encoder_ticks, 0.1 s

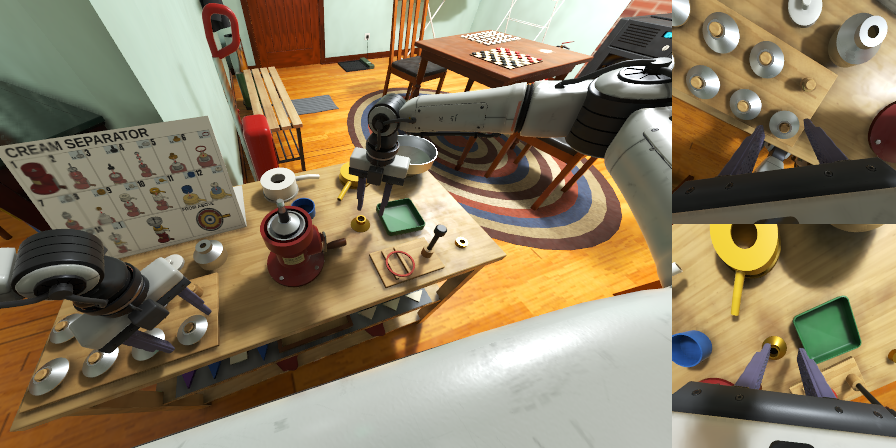R joints 95 38 -110 84 -84 74 -101, 528 -227 57, 0 0 -100, -56 -83 0, 50. L joints 105 57 -126 129 -98 67 -68, 336 239 41, -1 0 -100, 66 -76 0, 73. Torso joints 268. Base. Head -15 52. Camera 143 -20 521, 60 -16 -78, -26 -96 0
3127,2475,800,2999,1089,2886,897,50,3243,2699,619,3515,934,2813,1270,73,268,0,0,2048,1874,2635

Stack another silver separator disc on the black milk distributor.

3127,2475,800,2999,1089,2887,898,50,3202,2698,624,3505,896,2800,1279,73,268,0,0,2048,1874,2635
